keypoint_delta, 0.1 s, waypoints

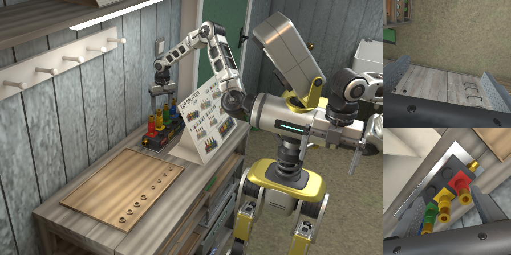R -90 833 1579, 0 100 1, -88 0 -47, 70. L 367 545 788, 0 100 0, 90 0 -44, 110. Base. Camera 1857, 3 51 86, 100 -6 0

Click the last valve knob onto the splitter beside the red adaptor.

R500497501501500499502501498 L500501500 B500500500
